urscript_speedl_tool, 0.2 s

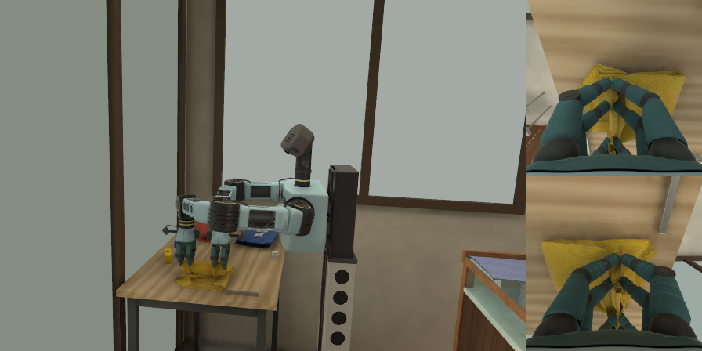R -139 575 1449, 0 100 0, -10 0 -99, 0, tips 19 0 131, 19 16 131, -19 13 130, -19 -3 131. L -268 574 1460, 0 100 0, 9 0 100, 0, tips 18 4 131, 19 -11 131, -19 -13 130, -19 4 131. Base. Camera 1450, 1 16 99, 100 -4 0

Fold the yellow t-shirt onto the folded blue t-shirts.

speedl(in_tool([-0.001, 0.065, 0.070, 0.00, 0.00, 0.00]), a=5) # right
rq_move(254) # right
set_thumb([0.000, 0.000, 0.000]) # right
set_index([0.000, 0.000, 0.000]) # right
set_middle([0.000, 0.000, 0.000]) # right
set_ring([0.000, 0.000, 0.000]) # right
speedl(in_tool([0.000, -0.066, 0.071, 0.00, 0.00, 0.00]), a=5) # left
rq_move(254) # left
set_thumb([0.000, 0.000, 0.000]) # left
set_index([0.000, 0.000, 0.000]) # left
set_middle([0.000, 0.000, 0.000]) # left
set_ring([0.000, 0.000, 0.000]) # left
set_base([0.000, 0.000, 0.00])
